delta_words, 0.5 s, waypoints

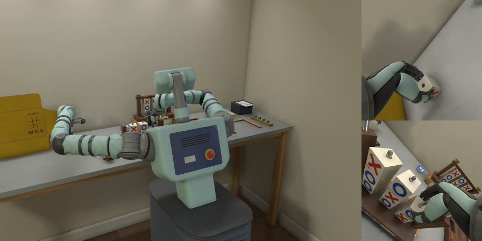R -146 624 1605, 0 100 0, -49 0 87, 34, tips 13 16 104, 18 62 105, 4 62 105. L -594 689 1594, 0 100 0, 39 0 -92, 33, tips 13 -16 104, 18 -62 105, 3 -62 105. Base. Camera 1526, 1 34 94, 100 -2 0

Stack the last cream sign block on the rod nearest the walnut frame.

R down 2 tipaway 0 open 3t500498500i500501500m500501500 L right 41 up 52 away 1 ccw 1 close 15t499489498i500507499m500505499 B500500500
